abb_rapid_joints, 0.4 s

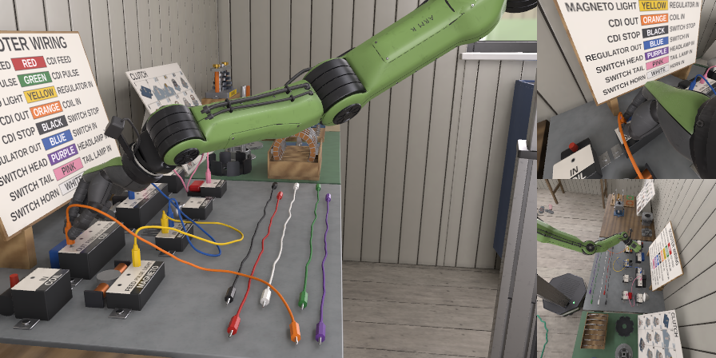R joints 23 50 50 -58 118, 475 -744 74, 52 -30 -80, -49 -87 1, 0, tips 15 35 124, 17 56 125, 6 44 71, -10 40 63. Torso joints 728. Base. Camera 999 -178 358, -87 -40 -28, -42 91 0
MoveAbsJ [22.6,50.5,50.4,-58.1,118.2], vmax, fine, tool0;
g_MoveTo 0.0;
Set_thumb [14.7,35.5,124.0];
Set_index [16.6,55.9,125.0];
Set_middle [6.3,43.5,71.2];
Set_ring [-10.1,40.2,63.2];
Set_torso [727.9];
Set_base [0.0,0.0,0.0];

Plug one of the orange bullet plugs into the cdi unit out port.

MoveAbsJ [23.0,49.7,48.0,-55.1,117.3], vmax, fine, tool0;
Set_thumb [19.8,68.9,107.3];
Set_index [22.6,24.9,108.0];
Set_middle [6.3,43.7,66.7];
Set_ring [-10.1,41.3,58.7];
